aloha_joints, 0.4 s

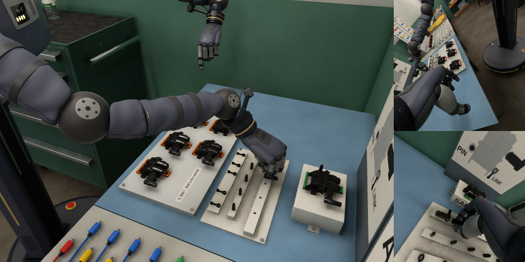R joints 51 15 -58 52 10 -59 75, 721 -182 20, 12 3 -99, 87 -49 9, 1, tips 15 34 124, 16 57 125, 7 44 70, -10 40 62, -21 39 57. L joints 75 42 -89 53 123 -84 -106, 570 296 121, 0 0 -100, 35 94 0, 45, tips 15 -6 124, 15 -88 126, 6 -44 74, -10 -40 66, -22 -39 60. Torso joints 769. Base. Camera 533 -740 552, 0 81 -59, 100 -1 -2
[1.307, 0.725, -1.545, 0.919, 2.145, -1.473, -1.845, 0.47, 0.015, -0.006, 0.124, 0.015, -0.088, 0.126, 0.006, -0.044, 0.074, -0.010, -0.040, 0.066, -0.022, -0.039, 0.060, 0.896, 0.253, -1.017, 0.910, 0.178, -1.038, 1.305, 0.01, 0.015, 0.034, 0.124, 0.016, 0.057, 0.125, 0.007, 0.044, 0.070, -0.010, 0.040, 0.062, -0.021, 0.039, 0.057, 0.769, 0.000, 0.000, 0.000]

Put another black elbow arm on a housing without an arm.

[1.307, 0.726, -1.545, 0.920, 2.145, -1.473, -1.845, 0.47, 0.015, -0.005, 0.124, 0.015, -0.088, 0.126, 0.006, -0.043, 0.073, -0.010, -0.040, 0.066, -0.022, -0.039, 0.060, 0.898, 0.261, -1.012, 0.936, 0.183, -1.059, 1.300, 0.00, 0.016, 0.046, 0.121, 0.018, 0.048, 0.121, 0.007, 0.044, 0.066, -0.010, 0.041, 0.057, -0.021, 0.039, 0.053, 0.769, 0.000, 0.000, 0.000]
